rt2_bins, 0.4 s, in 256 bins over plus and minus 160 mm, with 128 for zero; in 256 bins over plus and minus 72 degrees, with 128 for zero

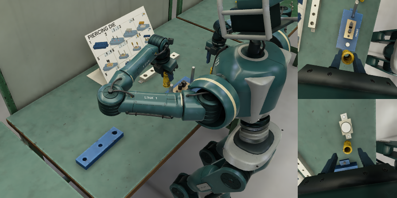R 298 -292 920, 0 0 -100, -100 1 0, 64. L 338 60 1029, 0 -34 -94, -100 1 0, 32. Base. Camera -256 884 1834, 47 -56 -68, -76 -65 0

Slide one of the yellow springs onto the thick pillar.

0 128 128 128 128 128 128 108 129 105 123 127 127 128 199 128 128 128
